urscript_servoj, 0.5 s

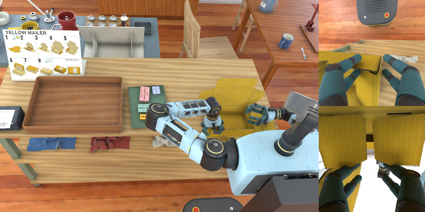R joints 15 40 -29 83 -47 71 -8, 445 -108 100, 3 100 -4, -100 3 2, 46, tips 19 -31 132, 19 31 131, -19 31 131, -19 -31 131. L joints 82 49 -103 120 -100 64 160, 375 100 60, -1 -23 -97, 3 97 -23, 43, tips 19 31 131, 19 -29 131, -19 -33 131, -19 31 131. Torso joints 699. Base. Camera -372 525 1275, 60 -10 -79, -7 -99 7
servoj([0.2613, 0.6902, -0.5129, 1.4462, -0.8188, 1.2364, -0.1422]) # right
rq_move(149) # right
set_thumb([0.019, -0.031, 0.132]) # right
set_index([0.019, 0.031, 0.131]) # right
set_middle([-0.019, 0.031, 0.131]) # right
set_ring([-0.019, -0.031, 0.131]) # right
servoj([1.4332, 0.8567, -1.8015, 2.0991, -1.7406, 1.1086, 2.7901]) # left
rq_move(156) # left
set_thumb([0.019, 0.031, 0.131]) # left
set_index([0.019, -0.029, 0.131]) # left
set_middle([-0.019, -0.033, 0.131]) # left
set_ring([-0.019, 0.031, 0.131]) # left
set_torso([0.699])
set_base([0.000, 0.000, 0.0000])

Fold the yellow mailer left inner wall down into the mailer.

servoj([0.2627, 0.6787, -0.5166, 1.4232, -0.8172, 1.2462, -0.1507]) # right
rq_move(141) # right
set_thumb([0.020, -0.033, 0.131]) # right
set_index([0.019, 0.033, 0.131]) # right
set_middle([-0.019, 0.031, 0.132]) # right
servoj([1.4531, 0.6500, -1.8662, 2.0084, -1.8270, 1.3161, 2.9461]) # left
rq_move(206) # left
set_thumb([0.019, 0.021, 0.130]) # left
set_index([0.019, -0.016, 0.129]) # left
set_middle([-0.019, -0.018, 0.129]) # left
set_ring([-0.019, 0.018, 0.129]) # left
set_base([0.000, 0.000, 0.0001])
